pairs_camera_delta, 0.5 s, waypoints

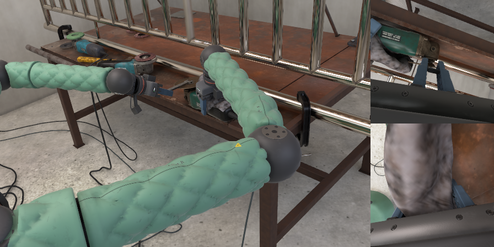R 98 -56 1323, 4 71 70, 88 -35 31, 64. L -66 -113 1361, 71 11 70, -67 -21 71, 18. Camera 678, -11 -85 -51

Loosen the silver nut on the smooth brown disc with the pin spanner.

R: position x=-2 y=-2 z=-2 rotation rx=+0.5 ry=+0.9 rz=+0.2 grip=-10 | L: position x=+22 y=+4 z=-18 rotation rx=-2.8 ry=-12.9 rz=-5.8 grip=-18
